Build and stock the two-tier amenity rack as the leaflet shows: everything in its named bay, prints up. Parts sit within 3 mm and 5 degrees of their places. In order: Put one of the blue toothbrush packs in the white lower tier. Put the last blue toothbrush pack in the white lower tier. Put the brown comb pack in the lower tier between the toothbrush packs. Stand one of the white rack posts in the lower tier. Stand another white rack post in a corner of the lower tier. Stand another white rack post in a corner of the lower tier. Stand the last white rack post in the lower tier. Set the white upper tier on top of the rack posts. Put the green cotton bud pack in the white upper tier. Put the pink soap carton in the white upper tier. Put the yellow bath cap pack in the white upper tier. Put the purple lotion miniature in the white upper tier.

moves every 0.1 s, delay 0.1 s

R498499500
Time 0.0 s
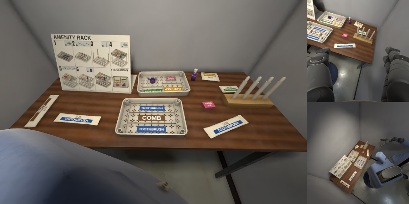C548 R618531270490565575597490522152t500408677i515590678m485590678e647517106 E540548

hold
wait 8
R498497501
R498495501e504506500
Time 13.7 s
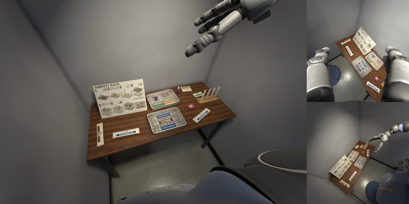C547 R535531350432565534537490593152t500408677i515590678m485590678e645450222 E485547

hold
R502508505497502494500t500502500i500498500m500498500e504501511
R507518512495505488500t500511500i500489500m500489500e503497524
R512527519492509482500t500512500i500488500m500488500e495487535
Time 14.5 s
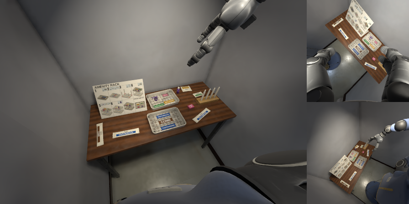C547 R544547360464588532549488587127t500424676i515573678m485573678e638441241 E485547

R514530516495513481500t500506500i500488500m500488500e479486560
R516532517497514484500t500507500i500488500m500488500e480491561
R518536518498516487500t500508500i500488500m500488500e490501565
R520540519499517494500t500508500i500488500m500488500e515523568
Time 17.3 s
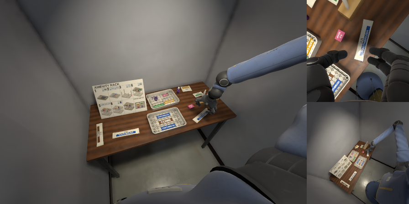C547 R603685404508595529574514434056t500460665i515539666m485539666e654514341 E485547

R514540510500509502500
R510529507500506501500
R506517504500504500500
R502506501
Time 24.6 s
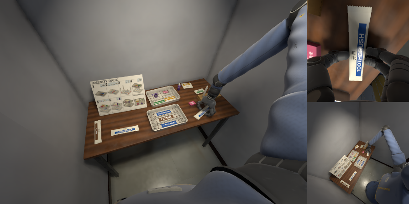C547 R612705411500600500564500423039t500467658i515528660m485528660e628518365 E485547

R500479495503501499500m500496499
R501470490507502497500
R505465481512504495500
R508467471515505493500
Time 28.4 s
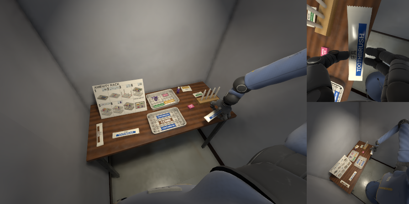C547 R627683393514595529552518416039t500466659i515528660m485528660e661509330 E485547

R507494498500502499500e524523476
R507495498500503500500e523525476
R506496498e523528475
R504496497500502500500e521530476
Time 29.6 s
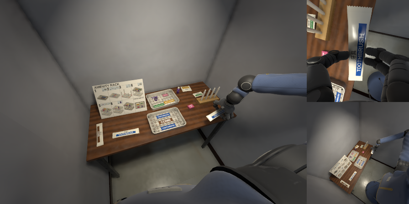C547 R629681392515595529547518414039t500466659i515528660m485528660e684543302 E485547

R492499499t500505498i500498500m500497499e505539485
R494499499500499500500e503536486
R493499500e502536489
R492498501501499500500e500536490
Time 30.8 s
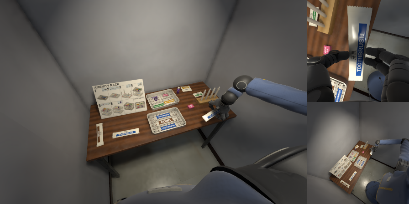C547 R621682392514595529550519416039t500467659i515528660m485528660e685580293 E485547

R497498500e500507497
Re500503498
hold
hold
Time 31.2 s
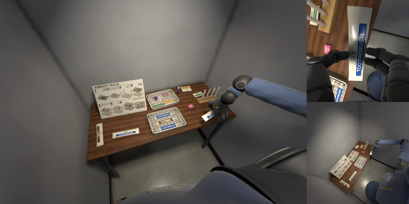C547 R620682393514595529551519416039t500467659i515528660m485528660e685583293 E485547

hold
R487500500501501500500e495523500
R475503502501501501500e487541506
R466505504501501502500e482548511
R463504506501501502500e482536516
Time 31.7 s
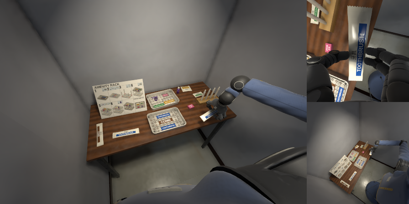C547 R616683393513594530550520416039t500467659i515528660m485528660e682591295 E485547

R461504505501501502500e484521521
R460504505501502503500e486510524
R459504505501502503500e488507524
R458504505501502504500e487505525
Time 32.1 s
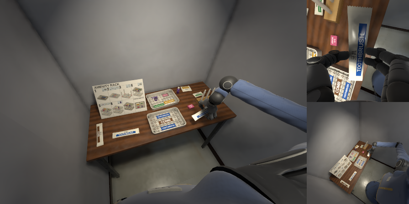C547 R600685396511594531548523415039t500467659i515528660m485528660e675602303 E485547

R458504505501502504500e486502526
R456504505501502504500e484504527
R453504506501503504500e481506529
R450505507501503505500e477506531
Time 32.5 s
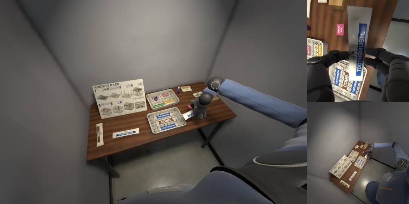C547 R583687398507594532544526414039t500467659i515528660m485528660e668605315 E485547

R447506507500503505500e476508531
R446507507500503505500e473510531
R446508507500503505500e474505531
R446509507500503506500e475497532
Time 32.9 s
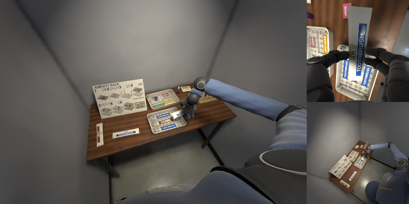C547 R562691402502595533538529412039t500467659i515528660m485528660e656609329 E485547

R447510507500502506500e478491531
R447511507499502507500e478488531
R450512507499502507500e477492527
R455514506499501506500e478503519
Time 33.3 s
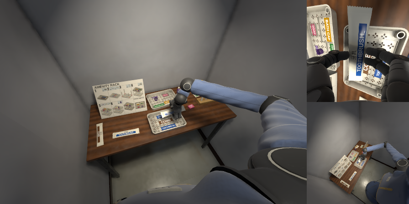C547 R539696405496595532532532411039t500467659i515528661m485528660e645607344 E485547

R465512504500501504500
R477508502500500503500
R487503500
hold
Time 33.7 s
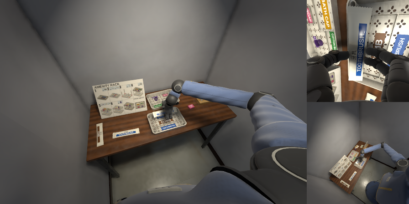C547 R525701407491595531529532410039t500467659i515528661m485528660e636609350 E485547

hold
hold
hold
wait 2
R500506500
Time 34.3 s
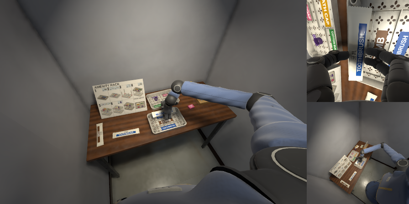C547 R523702407490594531529533410039t500467659i515528661m485528660e635610351 E485547

R500514500
R500516500
R499514500500499501500
R499511500
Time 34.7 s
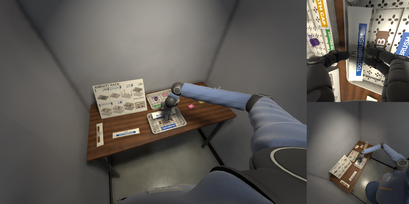C547 R524707408490595531529532410039t500467659i515528661m485528660e635612350 E485547

R500510499500500500500t500503499m500497499
Rt500501500i500499500m500499500
Rt500499500i500501500m500501500
Rt500498500i500503500m500503500
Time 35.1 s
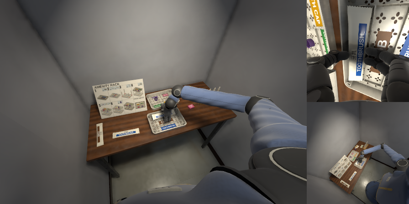C547 R523711408490595531529532410039t500467659i515528661m485528660e635614348 E485547

Rt500496500i500504500m500504500
Rt500495502i500505500m500505500
Rt500497501i500506501m500505501
Rt500499501i500504501m500504501
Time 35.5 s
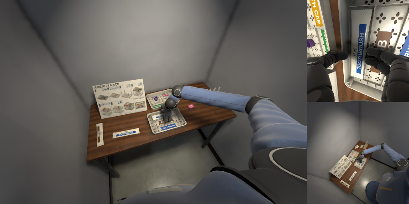C547 R524711408490595531529532410045t500464659i515531661m485531661e635614348 E485547

Rt500501500
hold
R499497498
hold
R499498499
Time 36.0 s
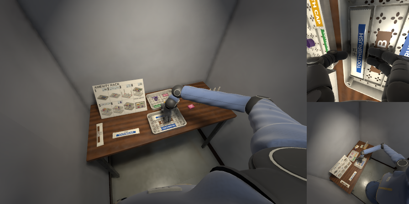C547 R523711408490595531529532410050t500463660i515535662m485535662e635614348 E485547

hold
hold
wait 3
R500490499
R498481498t500499503i500503505m500503505
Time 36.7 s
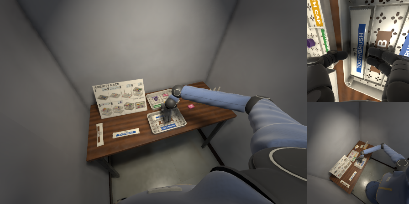C547 R523711408490595531529532410050t500463660i515535662m485535662e635614348 E485547

R491472494t500498503
R482470488
R468472481499501500500t500499501
R457479475499501500500e468500523
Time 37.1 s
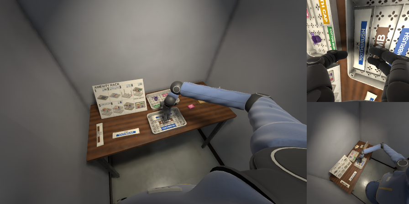C547 R520701406489594531529533410055t500461663i515538666m485538666e633611351 E485547

R450486471499501501500e463491530
R449490470499501502500t500499501e461477535
R450495470499502502500e460470537
R450497470498501503500e458469534
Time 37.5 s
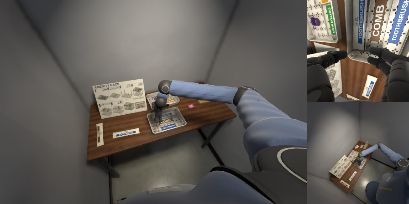C547 R502695395488594531527533409055t500461664i515538666m485538666e619607363 E485547

R450500469498501503500e456468533
R451502470497501503500e453472529
R452503470497501503500e455487521
R451505470496501503500e457503513
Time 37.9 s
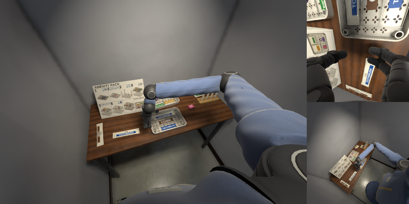C547 R482696383485594529523532408056t500460665i515538666m485538666e599595377 E485547

R451506470495501503500e455502511
R451507471495500503500e452496511
R454507473496500502500e452501507
R458508474497500501500e457509503
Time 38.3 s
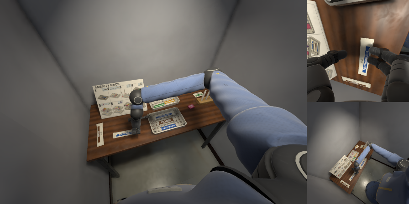C547 R462699371481595524521528406056t500460665i515538666m485538666e578594383 E485547

R468506480498501501500
R479504486
R490501493499500500500
hold
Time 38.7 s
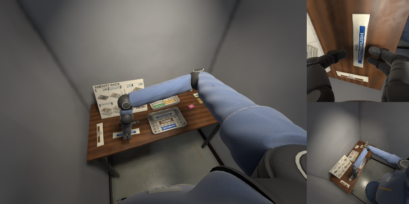C547 R449702363481596521520525405056t500460665i515538666m485538666e563597384 E485547

hold
hold
hold
hold
hold
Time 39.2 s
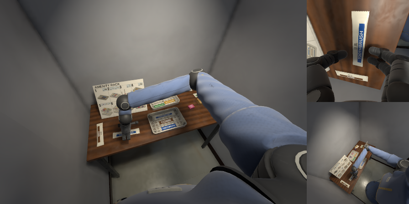C547 R447702362481596520520524405056t500460665i515538666m485538666e562597384 E485547

R497508502495500495500e487492503
R495517505489499490500e470482506
R492523508486499487500e458473508
R493525508486499487500e458482504
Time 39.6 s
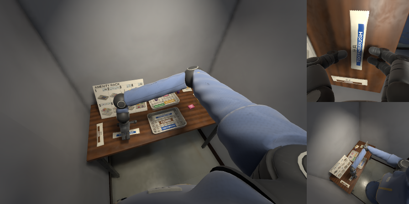C547 R446707363490599511522513403056t500460665i515538667m485538666e556594385 E485547

R496521505491500492500e473498499
R499517500t500503498i500496494m500496494
R502510498500500499500t500505494i500495494m500495494
R501505498
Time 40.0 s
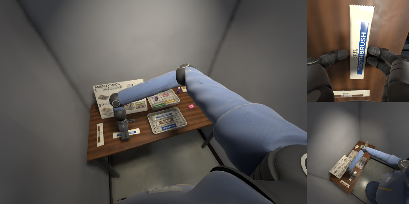C547 R446716365499600500523500403053t500461663i515536664m485536664e545590385 E485547

R499504499i500496498m500496498
R498503499t500501499
R499503499t500501500i500494500m500494500
R499503499t500498504i500499500m500499500
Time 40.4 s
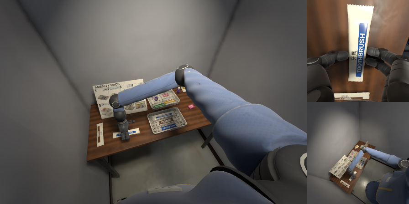C547 R446717365500600500523500403045t500464658i515532660m485532660e544592385 E485547

R499503500t500501503i500499500m500499500
hold
Rt500502500i500497499m500497499
Rt500502499
Ri500497500
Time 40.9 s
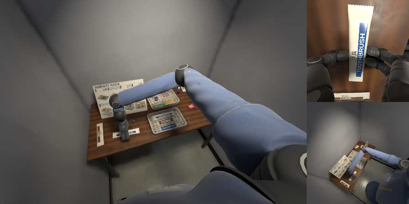C547 R445717365500600501523500403044t500465659i515532660m485532660e543592385 E485547

R500500499
R500497499
R500496499
R499495499
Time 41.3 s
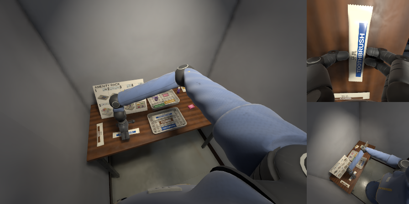C547 R446717365500600500523500403043t500465659i515530660m485530659e544592385 E485547

R499495499t500502499m500499500
R500493499t500503499i500496499m500496500
R503486499500500501500
R508477500501500501500
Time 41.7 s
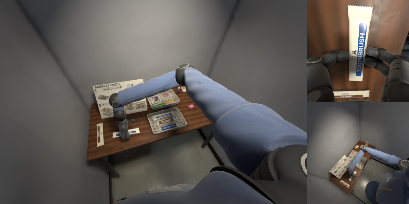C547 R446715365500600500523500403040t500467658i515529660m485529659e544591385 E485547

R521470501504499504500t500503499
R534468503507499506500
R545472505511499509500e566483501
R551478505514499509500e572486497
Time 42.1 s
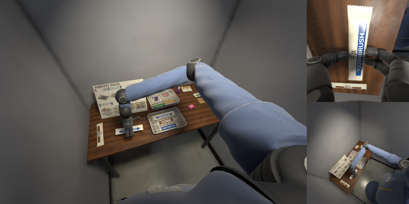C547 R456703367493599508524509403039t500466659i515528660m485528660e557584387 E485547

R553485505514499507500e571491493
R553490505512499504500e565495489
R551494507508499501500e559495487
R552496507504499498500e555492486
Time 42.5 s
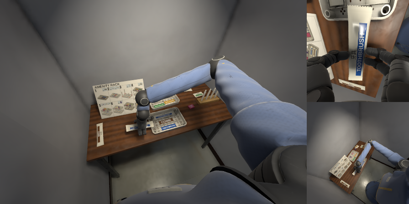C547 R477697370483595526524529407040t500466659i515528660m485528660e584580385 E485547

R553498508501499496500e552491485
R553500508497499495500e548490483
R552502509489499492500e541486486
R550502510482498490500e530483489
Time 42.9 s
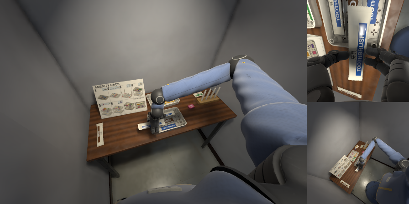C547 R500697374488596524527526407040t500466659i515528660m485528660e606576379 E485547

R547503511475498488500
R544505511472499488500
R542505511473499490500
R540506508477499492500e496492503
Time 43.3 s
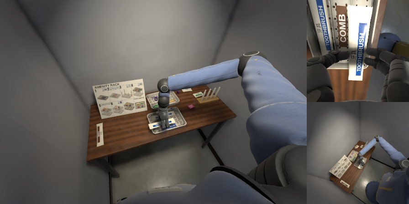C547 R520700378503599490530489405040t500466659i515528660m485528660e614570377 E485547

R531505505484500495500e491487506
R520503504491500497500e494489504
R510500501496500498500
hold
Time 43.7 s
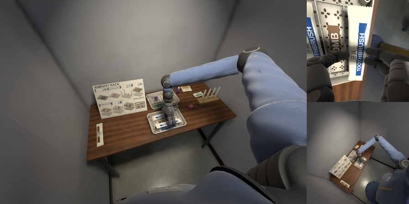C547 R532702380509595470530468410040t500466659i515528660m485528660e613566377 E485547

R499499499
hold
hold
hold
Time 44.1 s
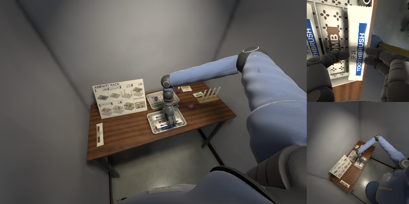C547 R532702380510595469529468410040t500466659i515528660m485528660e613566377 E485547

hold
R500505499
R500512500501500501500
R500515500
R500513499
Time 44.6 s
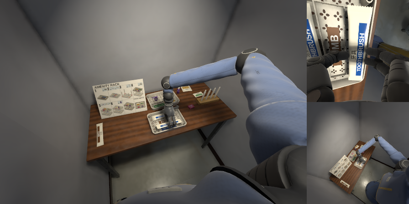C547 R533705380509595470530468410040t500466659i515528660m485528660e613567377 E485547

R500511498
R499509499t500503499i500498500m500497499
R499505499t500501500i500499500m500499500
R499500499t500499500i500501500m500501500
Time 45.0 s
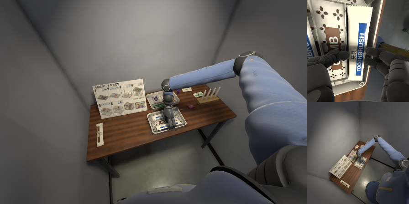C547 R533710380509595470530468410040t500466659i515528660m485528660e612571377 E485547

Rt500497500i500503500m500502500
Rt500496500i500504500m500504500
Rt500495502i500505500m500505500
Rt500498501i500505501m500506501
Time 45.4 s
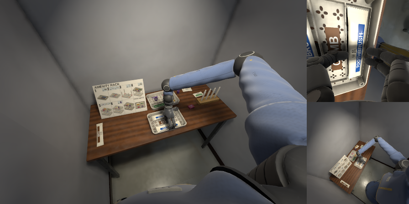C547 R533710380509595470530468410045t500463659i515531660m485531660e612571377 E485547

Rt500500501
hold
hold
Rt500501500
hold
R499498499
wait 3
